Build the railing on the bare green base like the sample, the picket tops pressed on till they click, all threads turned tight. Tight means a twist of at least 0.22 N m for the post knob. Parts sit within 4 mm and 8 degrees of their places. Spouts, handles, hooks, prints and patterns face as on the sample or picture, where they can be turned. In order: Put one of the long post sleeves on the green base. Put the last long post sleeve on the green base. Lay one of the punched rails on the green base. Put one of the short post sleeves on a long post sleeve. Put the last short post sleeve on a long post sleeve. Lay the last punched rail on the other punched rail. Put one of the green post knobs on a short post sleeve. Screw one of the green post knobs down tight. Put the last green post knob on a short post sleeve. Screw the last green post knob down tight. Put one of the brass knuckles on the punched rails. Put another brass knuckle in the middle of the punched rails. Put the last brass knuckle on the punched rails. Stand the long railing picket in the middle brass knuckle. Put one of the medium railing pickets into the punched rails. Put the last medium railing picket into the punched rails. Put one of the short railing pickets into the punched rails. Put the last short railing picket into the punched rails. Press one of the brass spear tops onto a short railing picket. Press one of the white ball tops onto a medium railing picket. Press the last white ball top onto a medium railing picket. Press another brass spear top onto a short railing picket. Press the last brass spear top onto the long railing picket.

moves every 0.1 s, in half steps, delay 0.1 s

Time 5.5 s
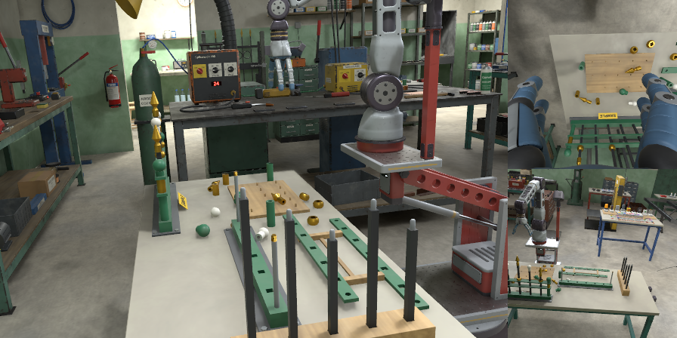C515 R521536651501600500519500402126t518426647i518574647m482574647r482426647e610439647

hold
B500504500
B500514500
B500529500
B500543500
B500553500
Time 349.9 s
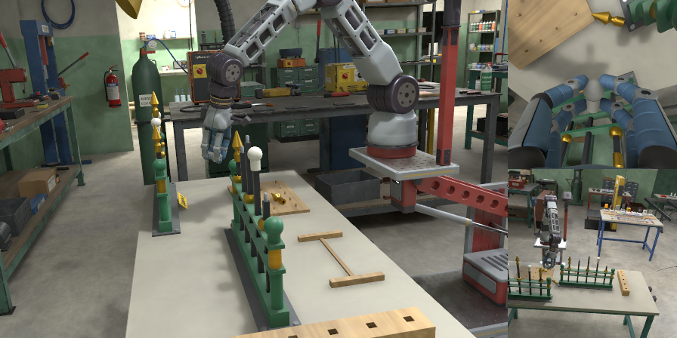C515 R468576571481596520477516404012t519488646i518517646m482515646r482486646e551465595

R510442480540438503500
R508444480542438502500
R508444480542438502500
R511446478545442501500
R512448477548444500500
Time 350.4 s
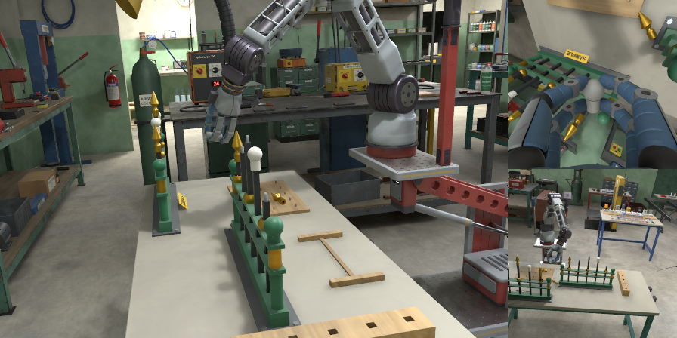C515 R470560566462584538532551420012t519488646i518517646m482515646r482486646e561460590

R512450475549444500500
R513452473551446501500
R515454469553448502500
R516456465554450500500
R518462460556450501500
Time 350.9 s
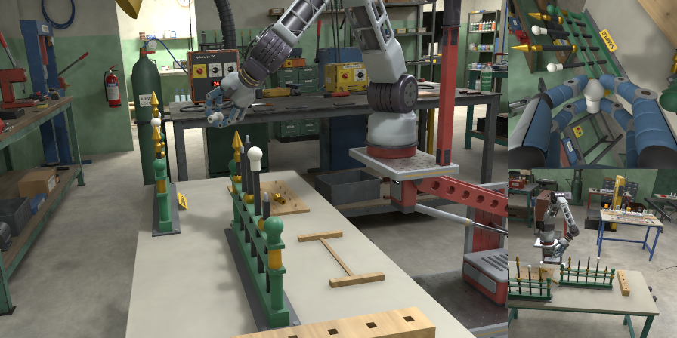C515 R472546558439563548560576476012t519488646i518517646m482515646r482486646e569457585

R520468456558452502500
R524478451558454500500
R523486447560456500500
R525496443561458503500
R526502441561460503500
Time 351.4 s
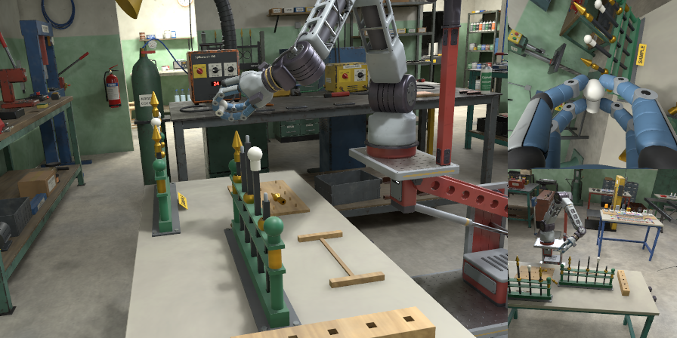C515 R477539545418537544556570545012t519488646i518517646m482515646r482486646e575458579

R525508437563462504500
R527508433564462506500
R532514426564462508500
R533518423561462509500
R534526415558464510500
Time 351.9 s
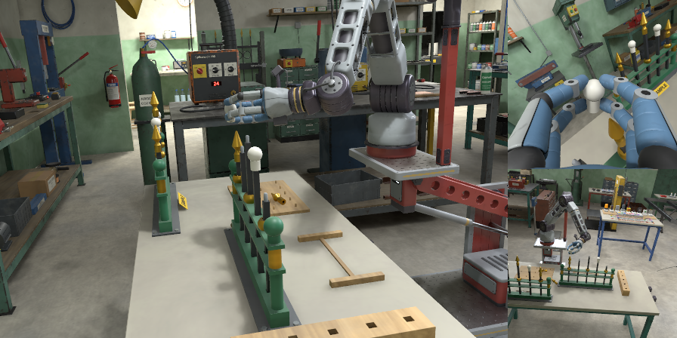C515 R485541526404511526528529591012t519488646i518517646m482515646r482486646e578464568

R534530415549468511500
R525538439531480508500
R511540472514490503500i501471485m501472485r501526487
R503526493
R500508500
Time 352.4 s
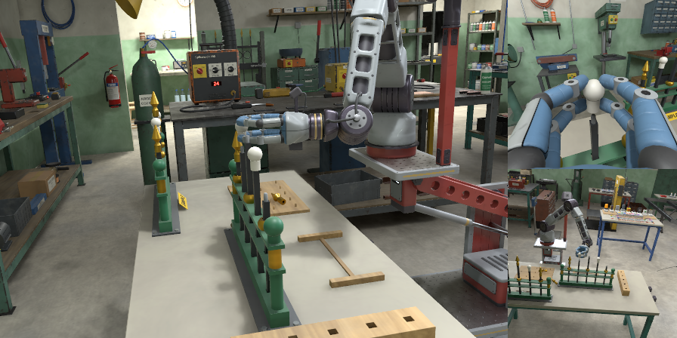C515 R491550510400500508508499600012t519488646i518516646m482515646r482486646e579473557

R500500500500500500500
hold
R500500500
R498502499506500500500
R496506499513500501500
R496508499511500500500
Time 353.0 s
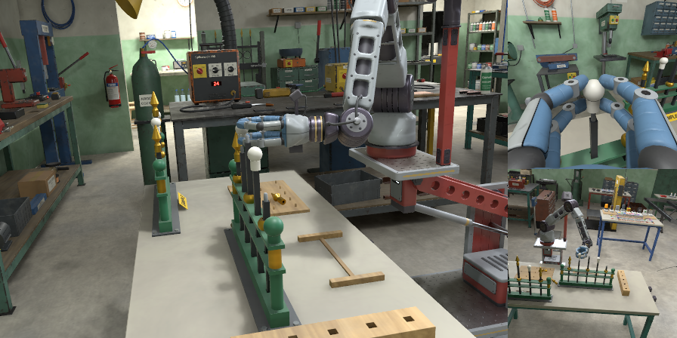C515 R491551510400499508508496600012t519488646i518516646m482515646r482486646e579473556

R498508499
R500508500
R500510500
R500510500
R500510500
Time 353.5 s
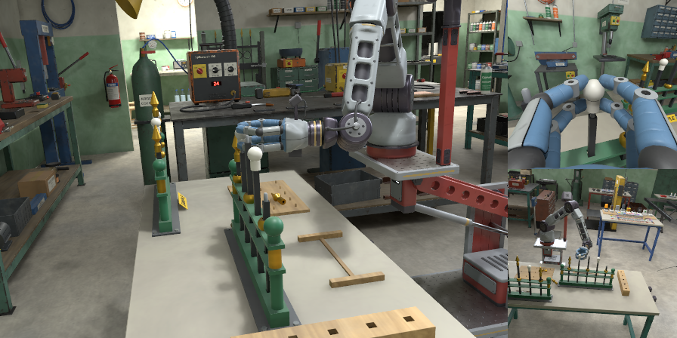C515 R490553510400499508508493599012t519488646i518516646m482515646r482486646e578475555

R500508500
R500508500t499520490i501471486m501472485r501526486
Ri501471486m501472485r501527486
R500502500i501471486m501472485r501526486
Ri501471486m501472485r501526487
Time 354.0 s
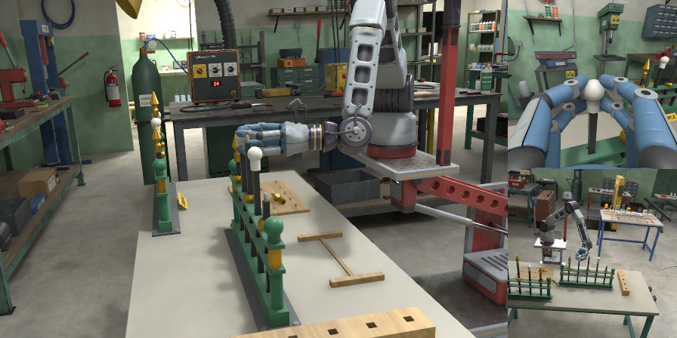C515 R490555510400499508508493599012t518488646i518516646m482515646r482486645e577477553

hold
R500500500
R500504500
R500506500
R500508500
R500506500
R499510502
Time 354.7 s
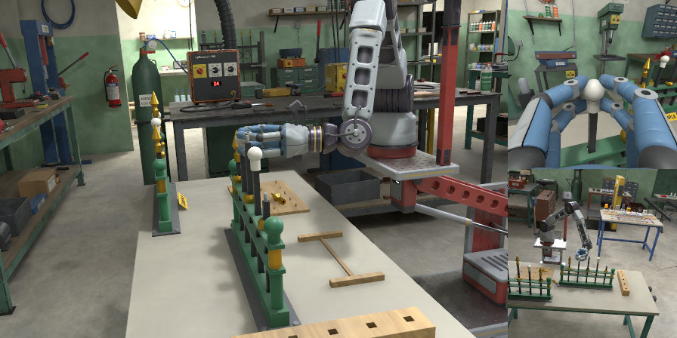C515 R490556509400499508508493599012t518488646i518516646m482515646r482486645e577477553

R499512502
R499516502
R500518500
R500522500
R499524502
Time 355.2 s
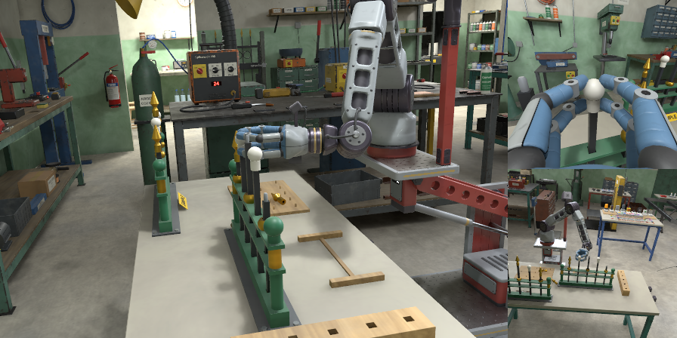C515 R490556509400498508508493599012t519488646i518517646m482515646r482486645e577478552

R499526502
R500500500501500498500
R500500500
hold
hold
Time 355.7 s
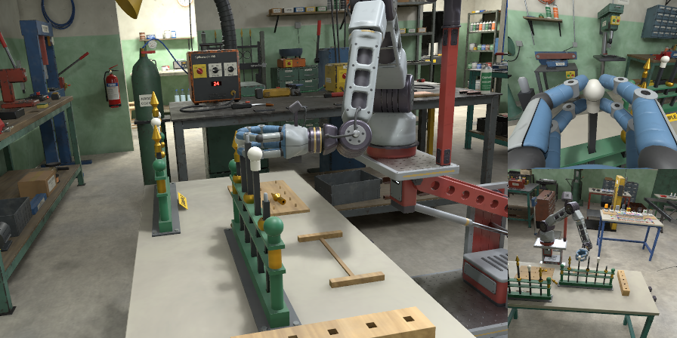C515 R490556509400498508508493599012t518488646i518516646m482515646r482486645e577478553

hold
hold
R499496502
R501492503
R501490503
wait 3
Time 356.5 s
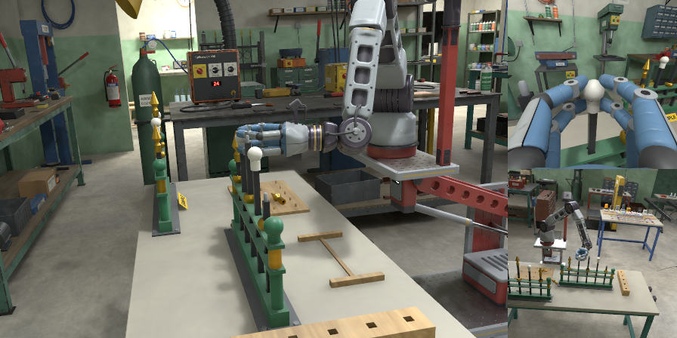C515 R490555510400499508508493599012t518488646i518516646m482515646r482486645e577477553

R498504499
R500508500t500516492i500478490m500479490r500521490
R500506500t500505498i500492498m500492498r500507498
Rt500499500i500500501m500500501r500500501
R500500500501500498500i500501500m500501500r500499500
R500500500
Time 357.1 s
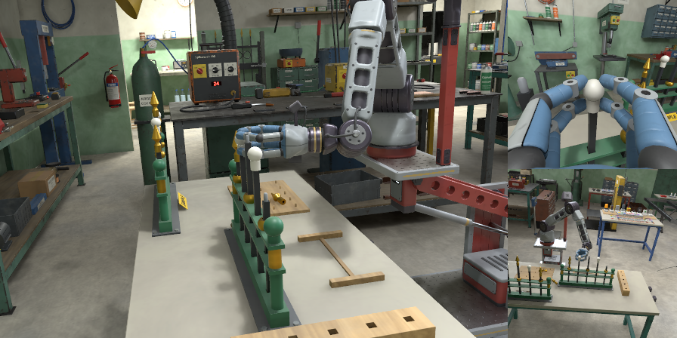C515 R490556510400498508508493599015t518486647i518517647m482516647r482485646e577478553

Rt500500499i500500499m500500499r500500499
Rt500498499i500502499m500502499r500498499
Rt500491500i500507500m500507500r500493500
Rt500486500i500511500m500511500r500488501
Ri500510500m500511501r500489501
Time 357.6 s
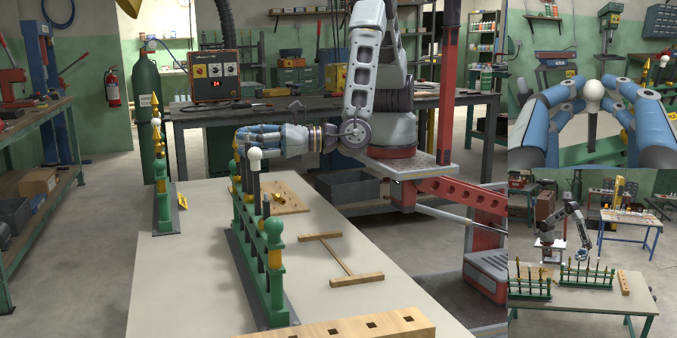C515 R490556510400499508508493599021t518483646i518520646m482519646r482482646e577477553

Rt500494500i500505500m500506501r500494501
Ri500501500m500502500r500498500
R504500500i500499500
R526500500
R550500505498502499500
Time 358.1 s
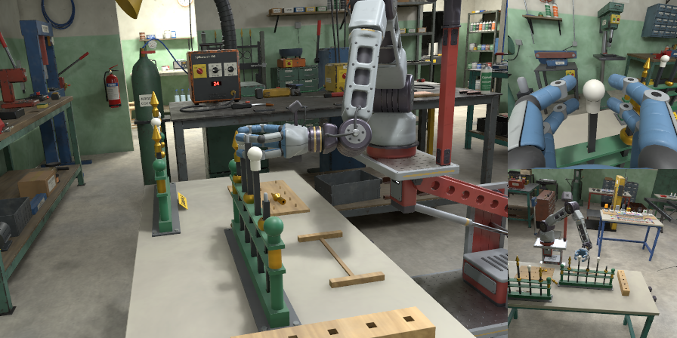C515 R490556510400499508508493599041t518472647i518529647m482528647r482472647e577477553

R559500541500512489500
R555500583500522478500t500502500i500498500m500499500r500502500
R539496606492536471500t500505500i500495500m500495500r500505500
R523496610481548467500t500505500
R502496602472554467500t500504500i500496500
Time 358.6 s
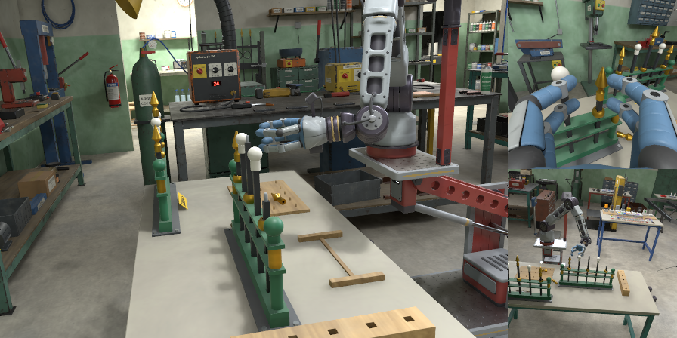C515 R504556525403513523522493597037t518474647i518527647m482527646r482474646e585468559

R490496591467558470500t500505498i500493498m500493498r500507498
R480498578462558472500t500501500i500499500m500499500r500501500
R475496572459556473500
R471498566458554475500
R470502563457554478500
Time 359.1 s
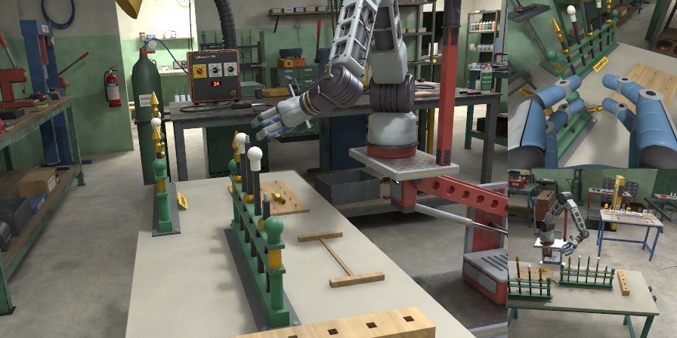C515 R502556549433549555567509573027t518478646i518522646m482522646r482479646e581459573

R468512558457554478500
R464522552457554478500
R461538543458552477500
R462550536458552477500
R464560526455552478500
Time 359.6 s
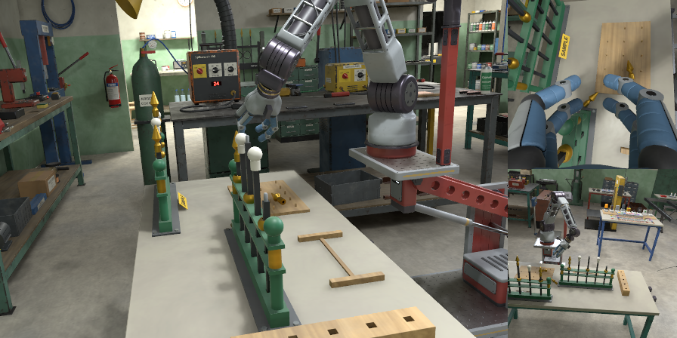C515 R494562564475581552596513526028t518478647i518522646m482523646r482478646e569458585

R465568516455552478500
R465578506455552478500
R466586499457552478500
R465596495457554478500
R464606492459552479500
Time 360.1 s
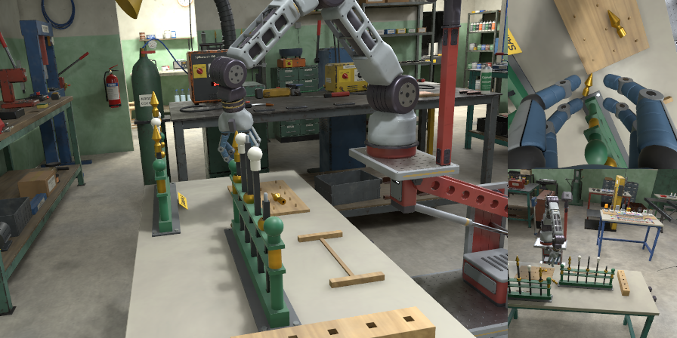C515 R486582567512598517597493476028t518478647i518523646m482523646r482478646e549467593

R467608491466544482500
R472602489476534486500
R489584489487520490500
R504560491495508496500
R507528494
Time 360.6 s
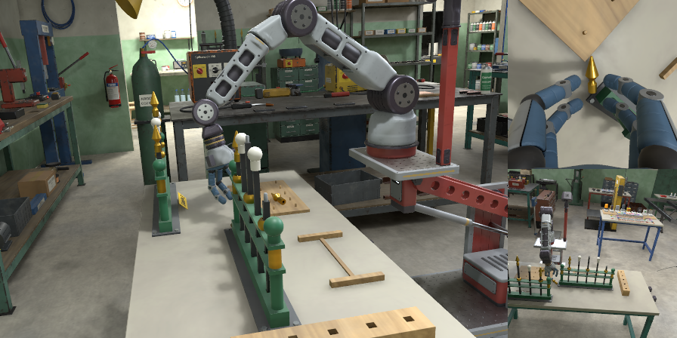C515 R479609564527595485580469448028t518478647i518523646m482523646r482478646e530485597

R503510499
R502500501
hold
hold
hold
hold
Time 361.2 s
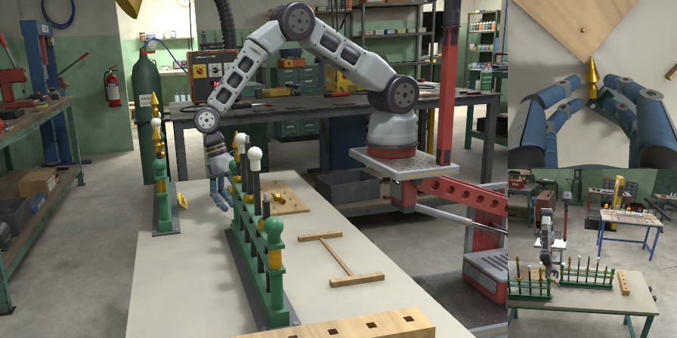C515 R480613563527595484579469448028t518478647i518523646m482523646r482478646e529487596

R506514496500500504500
R509528493501500507500
R512536492501498507500
R510536491502498505500
R509534493
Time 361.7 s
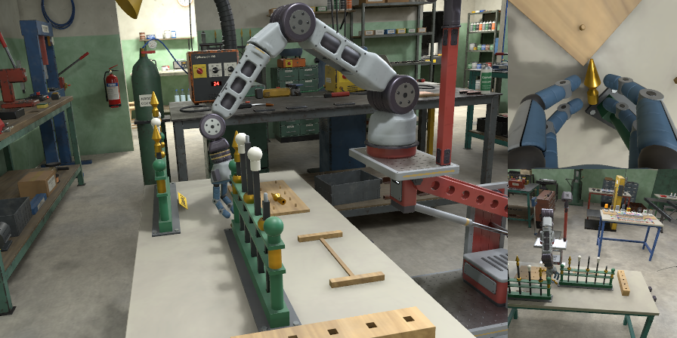C515 R482619562523596485581473448028t518478647i518523646m482523646r482478646e529488594

R506528496
R503516499
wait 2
Rt500503500i500497500m500497500r500503500
Rt500504500i500495500m500496500r500504500
Rt500504500m500496500r500505500
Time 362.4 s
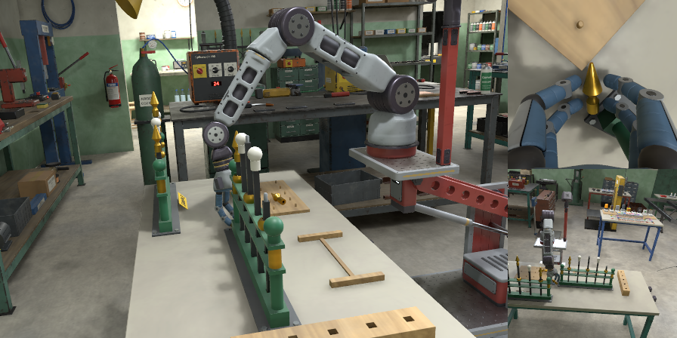C515 R483624561522596486581473448027t518479646i518522646m482522646r482478646e528490592

Rt500504500i500495500m500496500r500505500
Rt500504500i500495500m500496500r500505500
Rt500502500i500495500m500496500r500505500
Rt500499500i500501500m500496500r500505500
Rt500505498i500493497m500494498r500506498
